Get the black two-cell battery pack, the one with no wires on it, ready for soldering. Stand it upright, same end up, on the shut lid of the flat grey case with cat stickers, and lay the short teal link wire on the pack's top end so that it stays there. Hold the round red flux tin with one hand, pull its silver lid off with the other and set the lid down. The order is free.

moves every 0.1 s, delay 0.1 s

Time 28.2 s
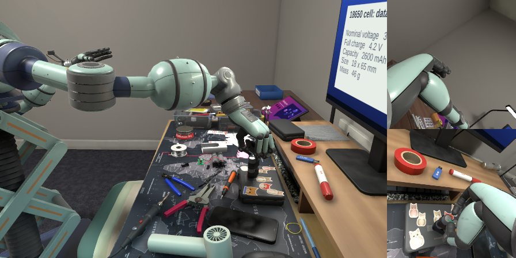C521 R540585415501600500575500434008t518531606i518563608m507544574r490541565e444531393 L398531564590482459463521410096t515512623i521394624m504394625r487393622e283600553

R499480499499500500500m500500501
R499477499
R498480499
R498486499500501501500
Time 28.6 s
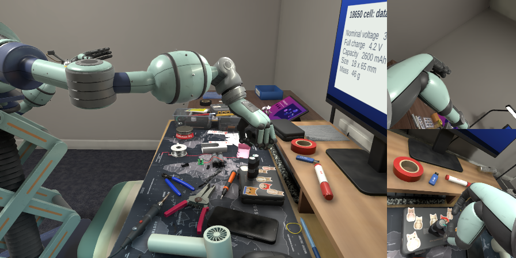C521 R541577415501600500575499434007t517531606i518563608m507543574r490540566e444529393 L398531564590482459463521410096t515512623i521394624m504394625r487393622e283600553

hold
R499498500
hold
hold
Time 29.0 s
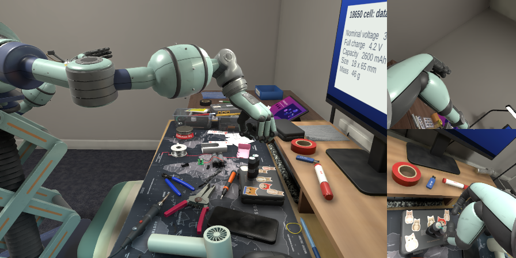C521 R540574415500600500574500433007t517531606i518563608m507543574r490540566e445529393 L398531565590482459463521410096t515512623i521394624m504394625r487393622e283600553

hold
Rt501497504i499504506
Rt501486514i497517515
Rt501471517i497532516
Rt500467512i499535508
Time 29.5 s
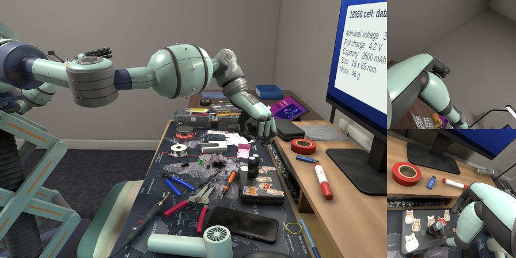C521 R540574415500600499574500433023t518522617i515576620m507544574r490540566e445529393 L398531564590482459463521410096t515512623i521394624m504394625r487393622e283600553

Rt497472503
Ri501509498
hold
Rt499498499
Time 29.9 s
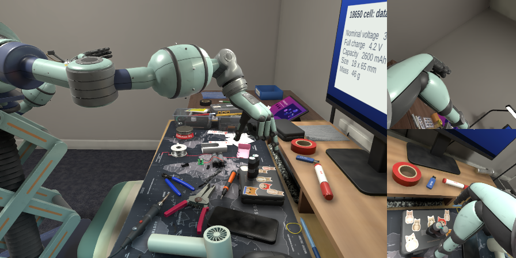C521 R540574415500600499574500433070t516489624i515605624m507544574r490540566e445529393 L398531564590482459463521410096t515512623i521394624m504394625r487393622e283600553

hold
hold
Li499500500m500510500r500504501
Li497500500m500534493r500524499
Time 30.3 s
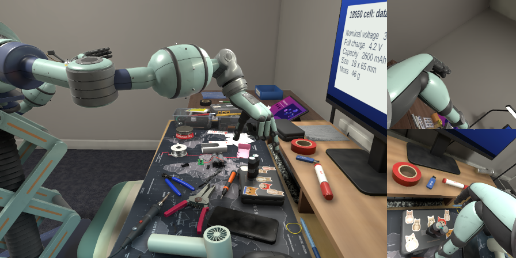C521 R540574415500600499574500433072t515488623i515605623m507544574r490540566e445529393 L398531564590482459463521410096t515512623i521394624m504394625r487393622e283600553

Li495500500m501554471r501557481
Li495500500m502547457r502558455
Lm501525463r503536451
hold
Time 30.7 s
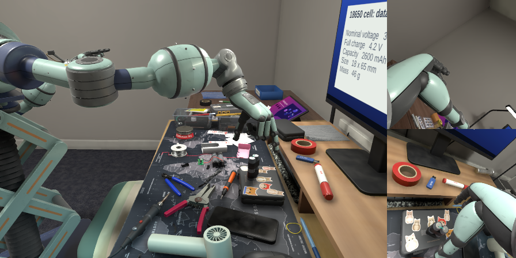C521 R540574415500600499574500433072t515488623i515605623m507544574r490540566e445529393 L398531564590482459463521410073t515512623i516395624m505453589r489457589e283600553

Lm501502493r501501489
Lm501500495r500500495
Lm500500496r500499496
R497499501501498500500t500509502i500490502 L501501498t500497501i500509502
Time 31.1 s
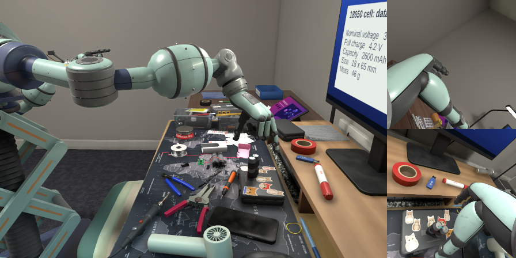C521 R540574415500600499574500433072t515488623i515605623m507544574r490540566e445529393 L398531564590482459463521410072t515512623i515395624m506456576r490461568e283600553

R494498507501496500500t500511502i500489502 L505504495500500502500t500494502i500510502
R490498514502492500500t500506501i500495501 L510509490501500504500t500491501i500508501
R485498522502488500500t500506501i500494501m500500498r500500499 L516514486501500505500t500497501i500504501
R483497528503485500500t500500499i500499500m499500500r500500501 L521517483501500506500t500485502i501516501m500500498r500500498
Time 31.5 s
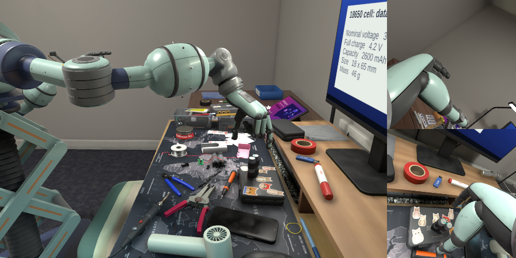C521 R538573419499600501580501440058t515497625i516596625m507544574r490540566e444528392 L401534562590486459462520410059t515505625i515405626m506457574r490460566e285601551

R481497532504483500500t500501500i500499500r500500501 L524520480502500508500t500499500i500500499m501500500r499500500
R481498532504482501500t500505500i500495500m500500499r500500499 L526522479502501509500t500500499i500496499m500500501r500500501
R481499533504482501500t500501500i499500500m501500500r500500499 L527523478502501509500t500504498i500493499m500500501r500500501e523501496
R481499533504483500500t500499500 L527524478502500509500t500500499i500497500e522498503
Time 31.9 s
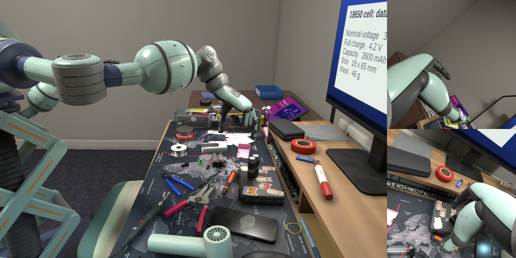C521 R530573434498600505592504462052t515501625i516591626m506544573r490540566e441526387 L412544554591497458460517410055t515502625i515407626m506457574r490460566e293603546

R480501533504483500500m500500501r500500501 L527523479502500509500e521495511
R480502533503482501500 L527522479502500509500e521493516
R481502532503482501500 L527522479502500509500e523492515
R482503533504482501500 L527523479501500509500e525494506
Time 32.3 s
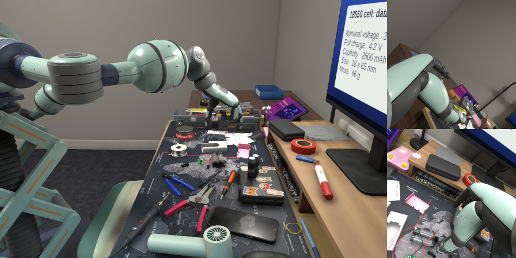C521 R522573449496600509599505488055t515499625i515594626m506544574r490540566e440525385 L424554545591510459458515411055t515501624i515405626m506457574r490460566e301602547

R481505532504483501500 L526523479501500509500
R481505533504483500500 L527523478502501509500
R481505532504482500500 L527523478502501509500e528496494
R481505533504482501500 L527523479502500509500e529491503
